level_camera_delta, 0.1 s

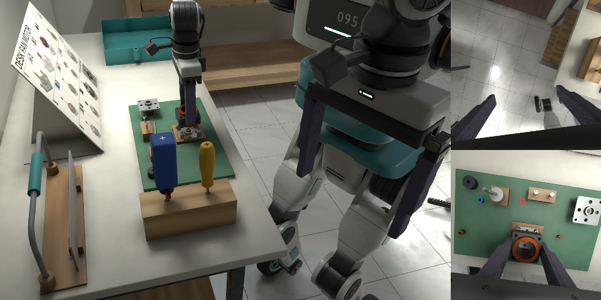R -82 574 906, 0 100 0, -27 0 96, 58. L 165 350 374, 0 100 0, -66 0 75, 128. Base. Camera 652, 2 61 79, 100 -3 0

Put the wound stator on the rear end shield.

R501510500500499500490 L500500500 B500500500
